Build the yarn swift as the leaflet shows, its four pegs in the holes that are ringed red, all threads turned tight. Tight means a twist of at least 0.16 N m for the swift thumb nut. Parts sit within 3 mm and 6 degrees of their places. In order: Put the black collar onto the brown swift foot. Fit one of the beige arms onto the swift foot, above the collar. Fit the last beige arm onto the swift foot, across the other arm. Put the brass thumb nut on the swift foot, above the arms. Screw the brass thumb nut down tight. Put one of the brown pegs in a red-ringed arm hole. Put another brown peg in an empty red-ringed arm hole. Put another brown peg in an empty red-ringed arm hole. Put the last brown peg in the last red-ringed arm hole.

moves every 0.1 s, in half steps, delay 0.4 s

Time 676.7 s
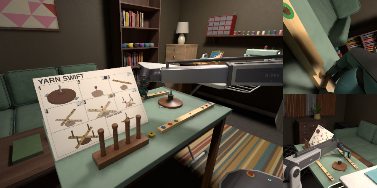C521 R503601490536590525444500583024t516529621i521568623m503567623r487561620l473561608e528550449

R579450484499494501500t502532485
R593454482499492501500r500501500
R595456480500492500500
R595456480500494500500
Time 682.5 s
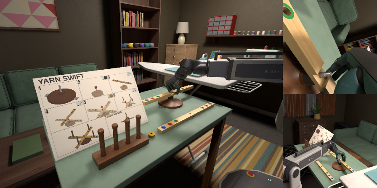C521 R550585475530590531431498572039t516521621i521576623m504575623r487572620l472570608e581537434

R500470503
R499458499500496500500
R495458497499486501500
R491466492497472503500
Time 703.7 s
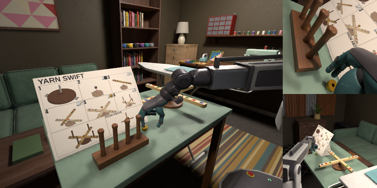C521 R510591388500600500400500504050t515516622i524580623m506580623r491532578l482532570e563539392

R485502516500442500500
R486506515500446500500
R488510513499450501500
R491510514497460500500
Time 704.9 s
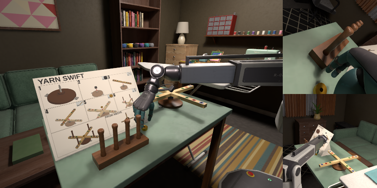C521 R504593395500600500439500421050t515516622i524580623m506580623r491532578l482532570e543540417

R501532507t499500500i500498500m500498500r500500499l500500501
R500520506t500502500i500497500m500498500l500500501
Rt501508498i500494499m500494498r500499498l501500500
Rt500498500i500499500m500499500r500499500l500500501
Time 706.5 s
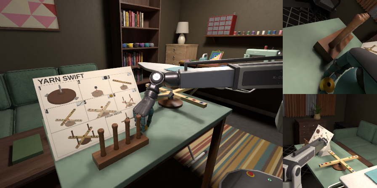C521 R504601397500600500438500421026t515526622i523567623m506568623r491531578l482532570e543547418

R501482501m500495499r500499496l502499496
R504464507t500507499r500499496l502500496
R520450525500504500500t500505499i499498500m500496499r500499496l501500496
R540442545501508501500m500497499r500499496
R557446567501512501500m500496499r500499496l500500498
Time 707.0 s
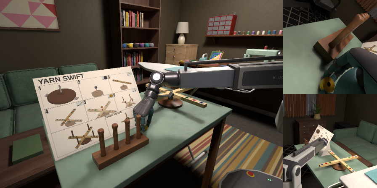C521 R504601397500600500438500421024t516528621i524566622m506567622r491530575l482531567e543547418

R564450585500516500500t500507498i500497500r500500496
R566456596500516500500l501500499
R562460603500516500500r500500497l501500499
R556466605499516499500i499497499r500500497
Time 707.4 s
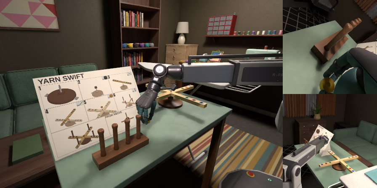C521 R508591401499600500436500423024t516528622i524566623m506567623r492529571l483531562e548539421

R550468608500518497500r500500497
R550468611501518499500
R550468611500516500500
R550468611500516500500
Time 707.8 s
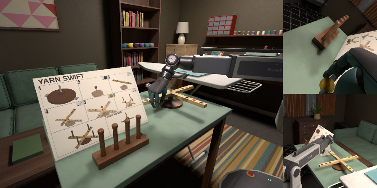C521 R520583418499600501429499430023t516528622i524566623m506567623r492529568l483531560e564531435

R549470609500516497500
R549478606500516497500
R548488602500516500500
R536500580500512500500
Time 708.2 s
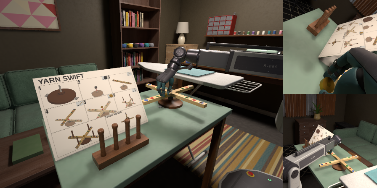C521 R532575443499600500419499441023t516528622i524566623m506567623r492529567l483531559e576525452

R524506554501508499500
R511506528
hold
Rt499504499i500498500
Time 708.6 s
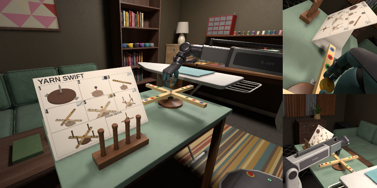C521 R542570462499600500414499450023t516528622i524566623m506567623r492529567l483531559e586522468

Rr500501500l500500502
R501502501l500500503
R500508500501500501500m500497499r500500501
R497516500503500503500
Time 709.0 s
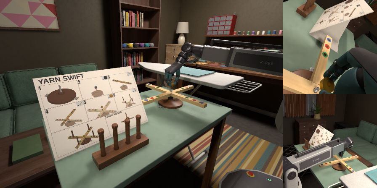C521 R546571472500600500411500454023t516528622i524566623m506567623r492529567l483531559e589522473

R499520501
R501518501
R501516501
R500514503
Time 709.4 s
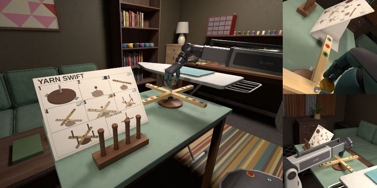C521 R546572472499600501411500454024t515527622i524565623m506567623r492530568l483531561e589523472

R500512503
R501512501
R501512501
R501510501
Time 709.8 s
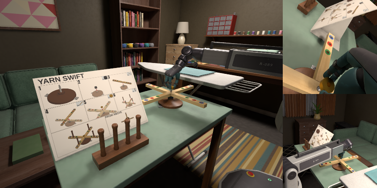C521 R546575472498600502411499454024t515527622i524565623m506567623r492529569l483531561e590526472

R500506503
hold
Rt501506499m500496499
Rt501507498r499500498
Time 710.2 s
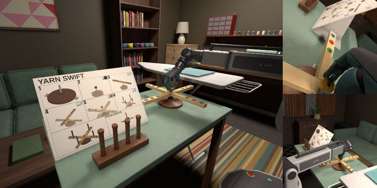C521 R546579472498600502411499454024t515527622i524565623m506567623r492529569l483531561e590529472

R500502503500504500500t501509497i499496499m500495498r499500497l501500500
R500502503500526500500t501511497i499495499m500494498r500500496l501500498
R500502503500552500500t501512497l501500497
R500502503500582500500r500500496
R500504503500604500500m499494498r500500497
R501504504500612500500
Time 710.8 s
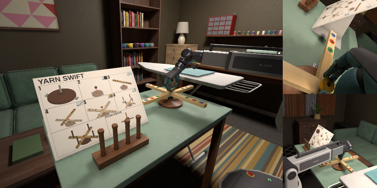C521 R546579472498600502411499455023t515528622i524565623m506566623r492529568l483531561e590529472

R501504504500614500500t501511497i499494499l501500500
R501504504500616500500
R501502504503616500500
R501502504501616499500
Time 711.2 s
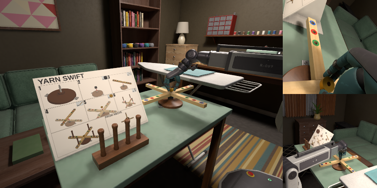C521 R546579472500600502400500508022t516529621i524565623m506566623r492529565l483531558e595529458

R504502504501616499500
R504502504501616499500
R504502504500616497500
R503502503500616497500t499510497i498493498r499500498
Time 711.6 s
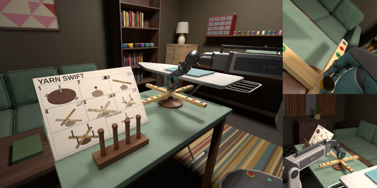C521 R546579472501600500431500572022t516529621i524566623m506566623r492529565l483531557e588529441

R503502503499614496500
R503502503499604496500m501498499
R503500503499588496500
R504500502500552497500
